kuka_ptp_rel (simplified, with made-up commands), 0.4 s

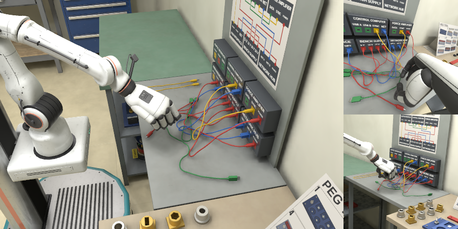R joints 21 -21 136 5 26 12, 518 -108 82, 26 28 -92, 75 -66 1, 8, tips 24 46 154, 25 88 157, 9 62 106, -14 57 94, -30 56 85. Torso joints 320. Base. Camera 428 -953 775, 11 78 -62, 99 -16 -3

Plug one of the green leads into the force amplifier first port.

PTP_REL {A1 -8.40, A2 2.23, A3 1.75, A4 11.00, A5 -2.86, A6 -11.96}
